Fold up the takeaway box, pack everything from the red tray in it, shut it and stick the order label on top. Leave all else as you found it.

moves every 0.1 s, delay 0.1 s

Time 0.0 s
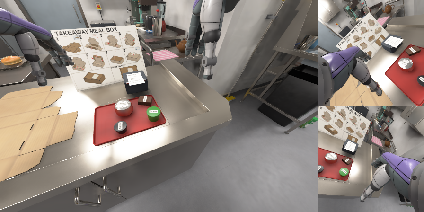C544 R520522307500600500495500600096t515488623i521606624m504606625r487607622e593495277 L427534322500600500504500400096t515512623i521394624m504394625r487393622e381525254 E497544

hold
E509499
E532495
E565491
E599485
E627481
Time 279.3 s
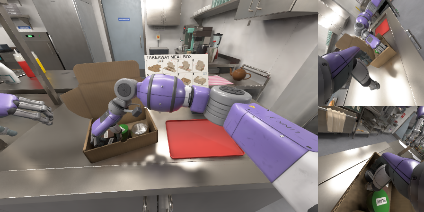C534 R454586313500600500411500454037t515519624i521572626m504571625r487565621e545541311 L405556306502594533410516460075t515498625i521408626m504408626r488408622e376539215 E486534

Ri500501500m500501500r500502500
Rt500499500i500502500m500502500r500503500
Rt500498500i500502500m500502500r500503500
Rt500495500i500506500m500507500r500507500
Rt500494500i500507500m500508500r500513500
Rt500497500r500512500
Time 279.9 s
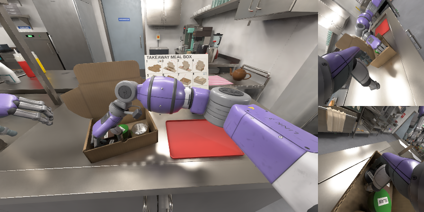C534 R454588313500600500411500454045t514515624i521576626m503575626r487569621e545542311 L405556306502594533410516460075t515498625i521408626m504408626r488408622e376539215 E486534

Ri500502500
Rt501501500
Rm501502499
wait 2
Rm500502500
Rm500502500
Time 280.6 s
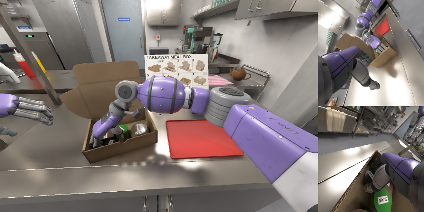C534 R454588313500600500411500454053t515513624i521581626m504581625r487581621e545542311 L405556306502594533410516460075t515498625i521408626m504408626r488408622e376539215 E486534

hold
R500496500
R500478500
R501458500
R507450502e503472502
R515453506t500497500i500503500m500502501r500503500e510474501 L501499501501501500500t500504500i500496500m500496500r500496500
R527463513501499501500t500491500i500509500m500507501r500509500e522482499 L509496508502506500500t500508500i500492500m500492500r500492500
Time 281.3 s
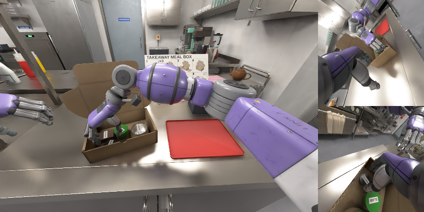C534 R455574313500600500411500454054t515513624i521581626m504582625r487581621e546535311 L405556306502594533410516460075t515498625i521408626m504408626r488408622e376539215 E486534

R535469520502498504500t500486500i500514500m500512500r500514500 L516492515503512501500
R539477528505495507500t500485500i500515500m500514500r500514500 L521490519503515502500
R539482533507493509500r500510500 L521490520504515502500
R538482536508492511500t500495500 L521489520504515502500
R538483536508492511500e527501495 L521489519504515502500
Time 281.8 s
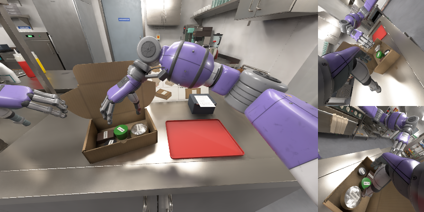C534 R471559324490599507414495449088t515496625i521599626m504598626r487598622e560532310 L413552313507593537404516479091t515506624i522400626m504400626r488400622e378541228 E486534

R538483537508492511500 L521489519504515502500e512499536
R538483536508492511500 L519490518503513501500e512495531
R538483536509492511500 L512492512502509501500
R535486533508493510500 L505498504
R523490521505495507500 L500500500501500500500
